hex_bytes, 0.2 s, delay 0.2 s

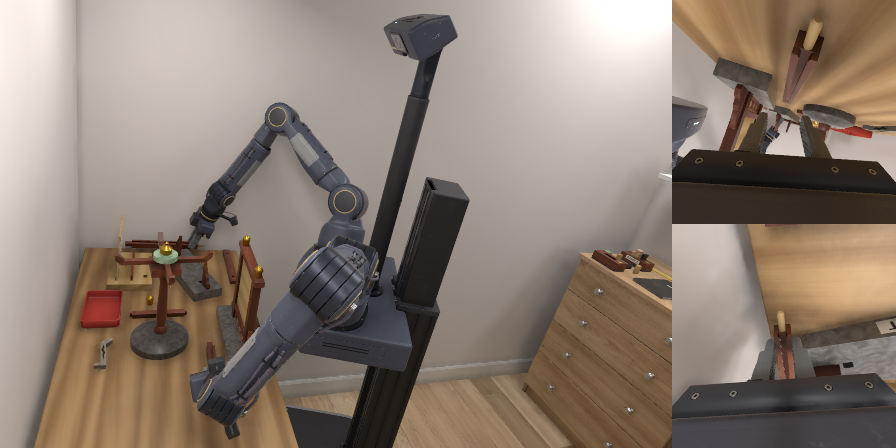R -348 774 1439, -38 92 6, 33 20 -92, 19. L -115 745 819, -19 48 86, -91 23 -33, 41. Base. Camera 817, 8 39 92, 98 -20 0

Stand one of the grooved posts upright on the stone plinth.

7A07B26D289E82B5CBFFE7FD7FF803800800800A15800800800
